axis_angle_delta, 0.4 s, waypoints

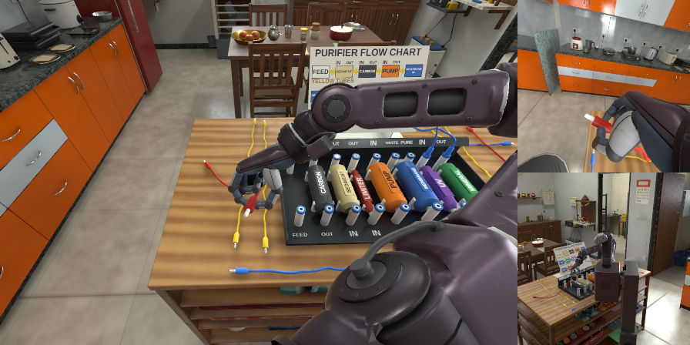R 297 -198 291, -27 41 -87, 86 51 -2, 2, tips 16 28 89, 15 48 92, 5 37 53, -9 36 47, -18 35 43. Base. Head -41 46. Camera 110 -56 616, 53 -45 -72, -65 -76 0

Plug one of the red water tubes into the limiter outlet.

position: 0.0 0.0 0.0; gripper: 0.0; thumb: 0.3 1.9 -1.2; index: 0.5 -1.9 -1.4; middle: 0.0 0.0 0.0; ring: 0.0 -0.1 0.1; little: 0.0 0.0 0.0
base: 2.5 1.3 -13.9
